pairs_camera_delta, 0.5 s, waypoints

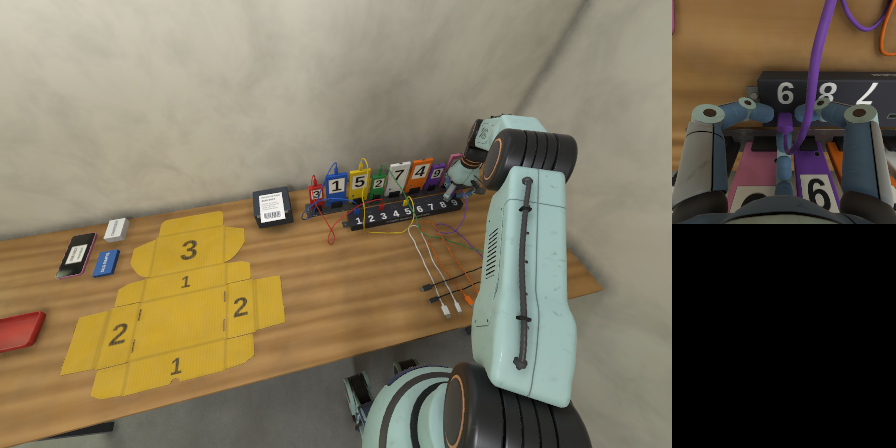R 414 -102 917, -1 58 81, -96 -23 16, 27, tips 0 -21 133, 19 11 133, -18 11 132. Base. Camera 1509, 0 -58 -82

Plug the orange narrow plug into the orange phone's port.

position x=-22 y=+2 z=-85 rotation rx=+0.1 ry=-0.1 rz=+0.1 grip=+1 thumb thumb_x=+0 thumb_y=+0 thumb_z=+0 index index_x=+0 index_y=+0 index_z=+0 middle middle_x=+0 middle_y=+0 middle_z=+0 | base forward=+0 left=+0 turn_left=+0.0
